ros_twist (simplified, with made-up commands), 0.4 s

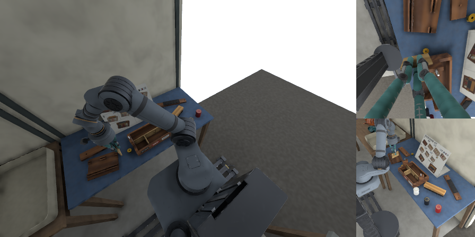R 463 258 196, 0 0 -100, 86 52 0, 12. Base. Camera 2 126 878, 50 -36 -79, -58 -81 0

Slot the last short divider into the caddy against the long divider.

twist: {linear: {x: 0.000, y: 0.000, z: 0.000}, angular: {x: 0.00, y: 0.00, z: 0.00}}
gripper: {position: 0.008}
cmd_vel: {linear: {x: -0.005, y: -0.297}, angular: {z: 0.002}}
